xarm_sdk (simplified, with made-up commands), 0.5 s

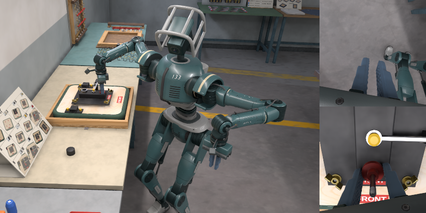R 186 -501 130, -1 0 -100, -50 -86 0, 35. L 295 453 187, -1 -1 -100, 11 -99 1, 14. Base. Camera 1181 964 1030, -63 -60 -50, -71 71 4
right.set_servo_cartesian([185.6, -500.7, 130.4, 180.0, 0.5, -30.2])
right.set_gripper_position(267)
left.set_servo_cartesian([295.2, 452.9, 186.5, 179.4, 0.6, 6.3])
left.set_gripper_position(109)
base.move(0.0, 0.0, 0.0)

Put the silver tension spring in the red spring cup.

right.set_servo_cartesian([185.6, -500.7, 140.8, 180.0, 0.5, -30.2])
right.set_gripper_position(344)
left.set_servo_cartesian([295.4, 452.8, 186.6, 179.4, 0.6, 6.3])
base.move(-0.1, -0.1, 0.0)
